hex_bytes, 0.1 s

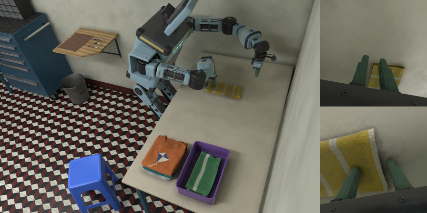R 192 1322 1496, 9 100 -5, -89 10 45, 53. L 497 1196 1419, -1 100 0, -47 0 -88, 21. Base. Camera 2118, -10 70 70, 99 13 0

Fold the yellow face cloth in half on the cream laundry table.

80080080080080080093C800800800800800800CFF800800800
